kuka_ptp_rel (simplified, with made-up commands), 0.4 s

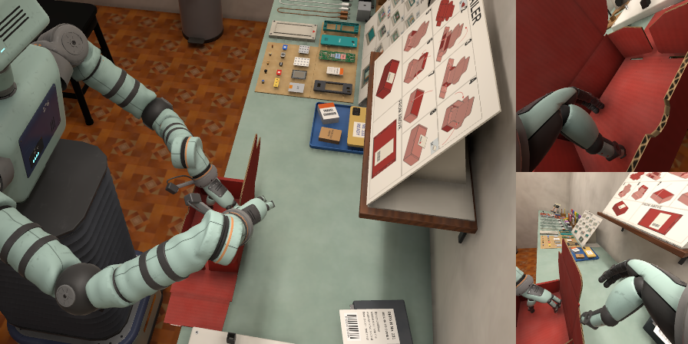R joints 77 44 -17 65 128 -109 35, 614 -165 1073, -31 44 -84, 76 65 6, 55, tips 13 6 104, 18 73 105, 4 73 105. L joints 48 16 -37 101 48 -101 67, 527 -3 815, 2 -4 -100, -94 34 -3, 66, tips 12 0 104, 17 -78 106, 3 -79 105. Torso joints 194. Base. Camera 747 -770 1935, -11 63 -76, 99 16 -1

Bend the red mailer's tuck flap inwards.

R: PTP_REL {A1 -9.67, A2 -4.60, A3 5.35, A4 15.44, A5 -13.47, A6 13.56, A7 -7.66}
R: GRIP(55.3)
L: PTP_REL {A1 -0.03, A2 0.00, A3 -0.02, A4 -0.03, A5 -0.04, A6 0.07, A7 -0.03}
L: GRIP(67.1)
